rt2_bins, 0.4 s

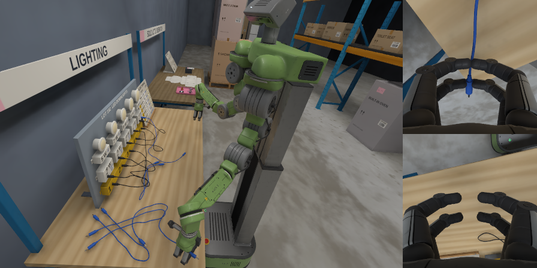R 272 -484 919, 0 0 -100, 18 98 0, 22, tips 18 -19 131, 18 19 131, -18 19 131, -18 -20 131. L 297 478 832, 0 0 -100, -52 -86 0, 0, tips 18 8 131, 18 -5 131, -18 -12 129, -18 11 129. Base. Camera 321 857 1636, -6 -84 -54, -100 1 10

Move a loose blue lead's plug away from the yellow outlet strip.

0 128 128 128 128 128 128 210 128 128 128 128 128 128 128 128 128 128 128 128 133 108 97 128 128 125 255 128 128 128 128 128 128 128 128 128 128 128 128 128 128 128
